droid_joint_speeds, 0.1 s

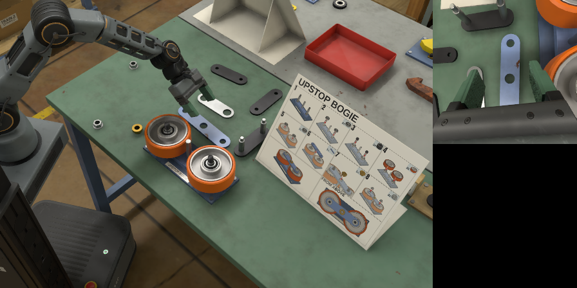R joints 55 36 94 -61 40 -74, 296 -525 112, -24 -64 -73, -91 40 -6, 70. Torso joints 505. Base. Camera -725 -828 1229, 61 15 -78, 24 -97 0

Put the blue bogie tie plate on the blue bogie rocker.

[-0.09, 0.47, -0.42, 0.21, 0.45, 0.18, 0.26, 0.000, 0.000, 0.000, 0.00]
